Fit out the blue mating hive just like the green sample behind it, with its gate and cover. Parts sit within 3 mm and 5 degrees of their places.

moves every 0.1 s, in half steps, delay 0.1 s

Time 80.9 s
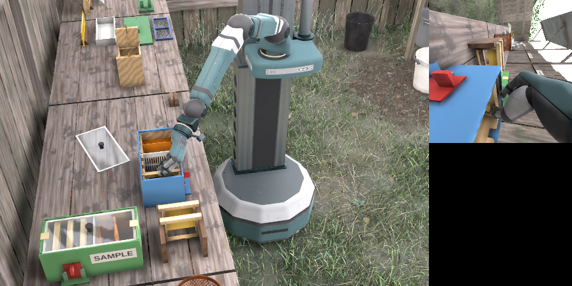C538 R451774564431569477516484403007t516531624i516561625m507545563e519698672

R523458537507498498500t500494500i500508501m500499505
R533474553511498499500t499494500i499508501m500499504
R535490560511496499500t499495500m500499507
R528496549508498500500i499503500m500500506
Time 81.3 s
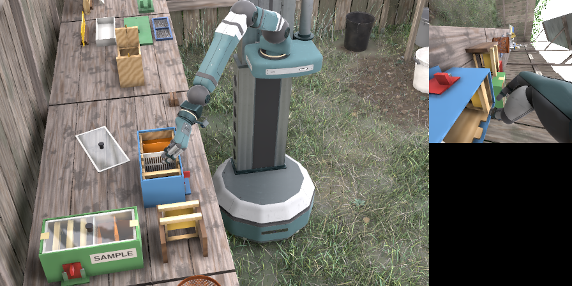C538 R456766572432570479517488402013t516527624i516566625m507544566e523686677

R517498532507498498500t500499500m500500506
R508500515m500500502
Rm500500502
hold
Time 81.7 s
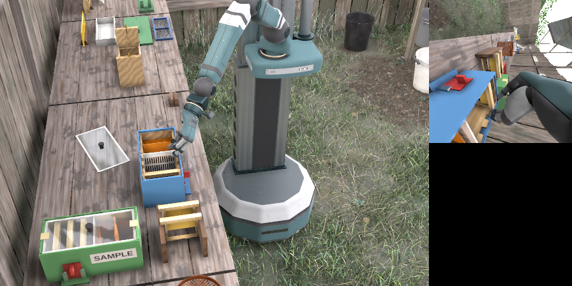C538 R460765580432571482519493402017t515525624i515570625m507543573e525680681

hold
B502500500
B510500500
B522500500
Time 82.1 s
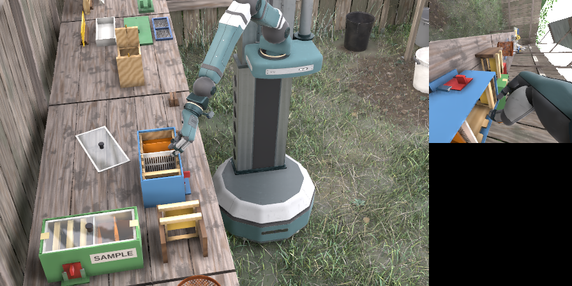C538 R460765579432571482519493402017t515525624i515570625m507543574e525680681

B535500500
B546500501
B555500501
B560500501
